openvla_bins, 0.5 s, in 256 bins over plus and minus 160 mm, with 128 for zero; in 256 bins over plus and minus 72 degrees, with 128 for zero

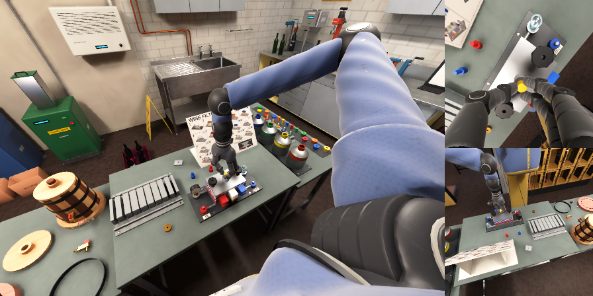R 10 116 772, 4 75 66, 86 31 -40, 5, tips 0 -13 176, 15 17 178, -15 13 177. Base. Camera 771, 0 -74 -67

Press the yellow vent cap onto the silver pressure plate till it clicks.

128 137 135 128 128 128 0 128 142 119 128 115 121 128 117 122 128 128 128
